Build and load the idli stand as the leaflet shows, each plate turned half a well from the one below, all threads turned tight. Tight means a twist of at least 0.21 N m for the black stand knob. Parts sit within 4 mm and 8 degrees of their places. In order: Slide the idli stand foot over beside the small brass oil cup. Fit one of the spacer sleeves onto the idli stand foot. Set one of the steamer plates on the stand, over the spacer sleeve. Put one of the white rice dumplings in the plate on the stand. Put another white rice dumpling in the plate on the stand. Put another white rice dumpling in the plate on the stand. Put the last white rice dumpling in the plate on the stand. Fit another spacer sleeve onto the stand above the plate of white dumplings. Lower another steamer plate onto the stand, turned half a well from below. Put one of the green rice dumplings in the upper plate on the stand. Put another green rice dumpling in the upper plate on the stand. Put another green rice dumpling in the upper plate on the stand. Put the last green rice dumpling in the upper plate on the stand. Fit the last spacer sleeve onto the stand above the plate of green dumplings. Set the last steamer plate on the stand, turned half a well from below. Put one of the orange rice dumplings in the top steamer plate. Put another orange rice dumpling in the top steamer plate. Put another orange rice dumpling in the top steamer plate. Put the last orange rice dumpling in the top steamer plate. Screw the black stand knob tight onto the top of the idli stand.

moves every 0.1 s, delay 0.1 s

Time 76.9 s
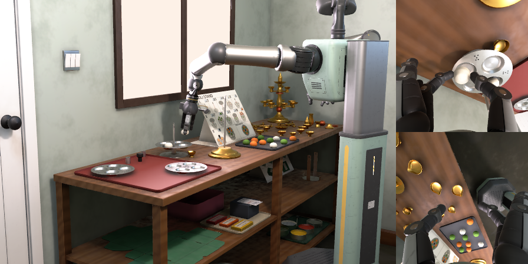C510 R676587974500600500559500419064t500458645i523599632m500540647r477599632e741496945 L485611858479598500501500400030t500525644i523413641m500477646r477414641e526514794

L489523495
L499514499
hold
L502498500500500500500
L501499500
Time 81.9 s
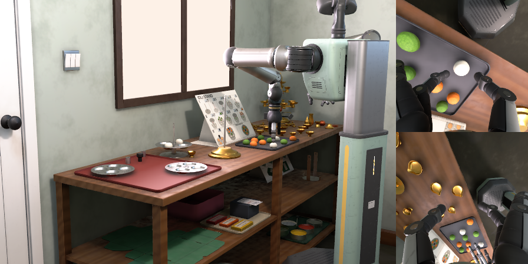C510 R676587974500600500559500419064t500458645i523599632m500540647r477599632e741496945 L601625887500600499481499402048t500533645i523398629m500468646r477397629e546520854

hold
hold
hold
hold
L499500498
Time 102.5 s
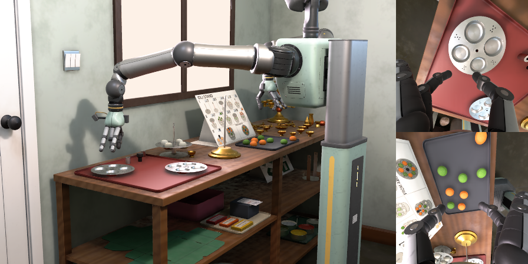C510 R593587914500600500578500438064t500458645i523599632m500540647r477599632e663496902 L419607737498600500517500598040t500530645i523400631m500472647r477398629e491513719

B493540522
B494530517
B496521512
B498510506
hold
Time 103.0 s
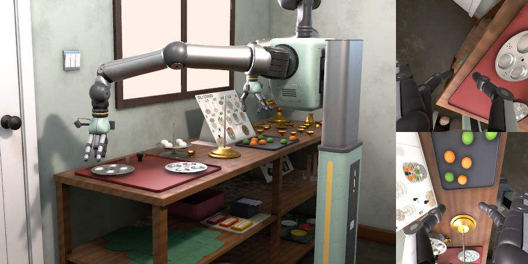C510 R572587892500600500583500444064t500458645i523599632m500540647r477599632e643496886 L413607703498600500510500600040t500530645i523400631m500472647r477398629e486513690

hold
hold
hold
hold
hold
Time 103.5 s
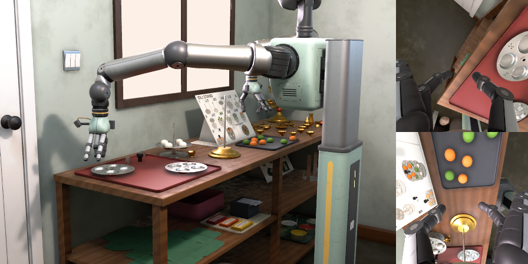C510 R572587892500600500583500444064t500458645i523599632m500540647r477599632e642496886 L413607703498600500510500600040t500530645i523400631m500472647r477398629e486513690

hold
hold
L502499503t500499500i500498498m500501500
L504501515500499502500
L507503531500497505500t500496499i500499499m500506499r500502502
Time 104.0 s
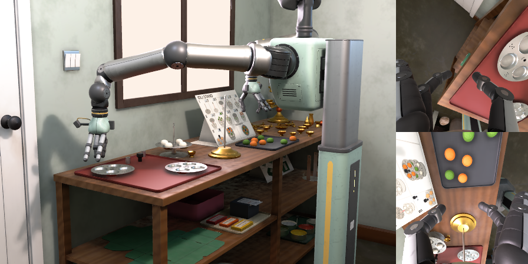C510 R572587892500600500583500444064t500458645i523599632m500540647r477599632e642496886 L413607702498600500509500600040t500530645i523400632m500472647r477398629e486513690

L510504545500495508500t500498500i500497497m500502500r500499500
L511505556501495509500t500498499i500497497m500503499r500500501
L511505561501495509500t500499500i500496496m500499500r500499500
L511506562500495509500i500497498
L511506563500494510500
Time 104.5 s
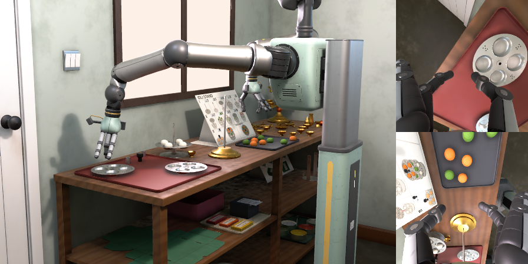C510 R572587892500600500583500444064t500458645i523599632m500540647r477599632e642496886 L417610727484599500502500600033t500527644i523401632m500476646r477397629e486513689

L512506562500494510500i500496496
L512507560500495510500i500498498
L511507560500495510500
L511507561499494510500
L510506561499494510500
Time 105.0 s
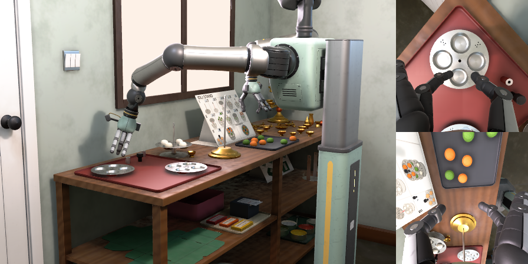C510 R572587892500600500583500444064t500458645i523599632m500540647r477599632e642496886 L422614761466594497491500600034t500527645i523398629m500475646r477397629e484516707

L511507560499495509500
L511508556499495509500
L508511541499496507500
L505515525499498504500
L502510510
